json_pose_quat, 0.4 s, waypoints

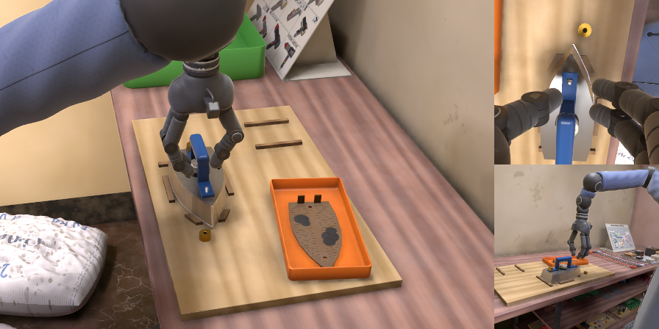R 584 -170 136, 1 2 -100, -99 14 0, 30, tips 0 -27 176, 15 25 178, -15 25 178. Base. Camera 220 -1218 830, 34 78 -53, 93 -38 3
{"arm": {"position": [0.584, -0.170, 0.136], "rotation": [0.008, -0.657, 0.754, 0.005], "gripper": 0.030, "thumb": [0.000, -0.027, 0.176], "index": [0.015, 0.025, 0.178], "middle": [-0.015, 0.025, 0.178]}, "base": [0.000, 0.000, 0.000]}

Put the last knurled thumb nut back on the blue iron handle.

{"arm": {"position": [0.570, -0.240, 0.068], "rotation": [0.005, -0.653, 0.757, 0.003], "index": [0.015, 0.026, 0.178], "middle": [-0.015, 0.026, 0.178]}}
